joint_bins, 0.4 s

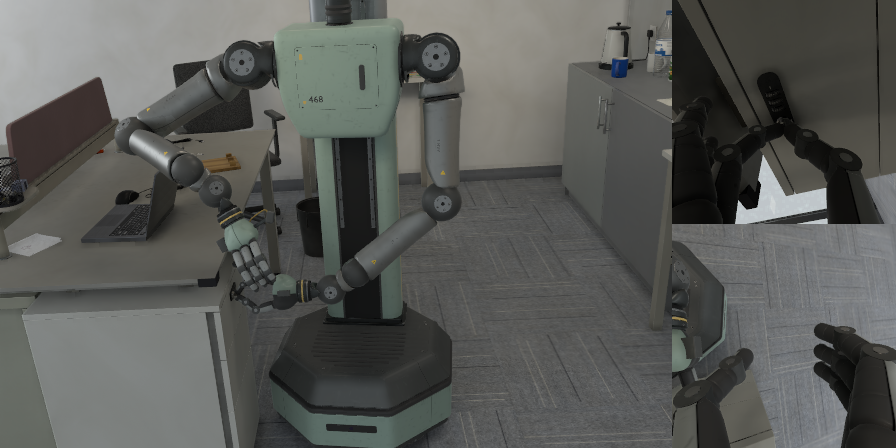R joints 18 64 -46 128 -49 -23 113, 394 -154 199, 26 50 -83, 94 8 35, 63, tips 0 -41 145, 23 39 146, 0 39 147, -23 39 146. L joints 12 7 -85 64 3 31 -9, 262 -266 83, 15 -99 0, 39 6 -92, 0, tips 0 9 143, 23 -78 145, 0 -7 145, -23 -79 145. Torso joints 560. Base. Camera 1793 284 912, -91 -17 -38, -16 99 -6

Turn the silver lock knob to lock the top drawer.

128 128 128 128 128 128 128 126 128 128 128 128 128 128 128 128 128 128 128 128 135 128 113 127 144 129 111 0 128 133 132 128 126 127 128 120 135 128 127 127 128 128 128 128
